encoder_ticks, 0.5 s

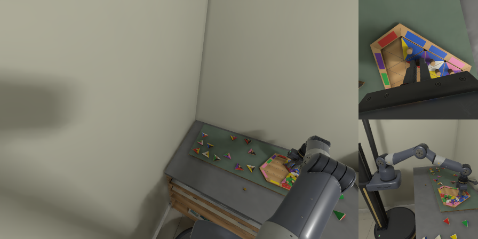R joints 24 79 27 0 75 -9, 670 -266 43, -1 0 -100, -25 -97 0, 10. Torso joints 584. Base. Camera 17 190 768, 68 33 -66, 44 -90 0
2316,2948,2351,2048,2900,1947,10,584,0,0,2048

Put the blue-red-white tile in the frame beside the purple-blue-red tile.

2316,2947,2348,2048,2905,1947,24,584,0,0,2048
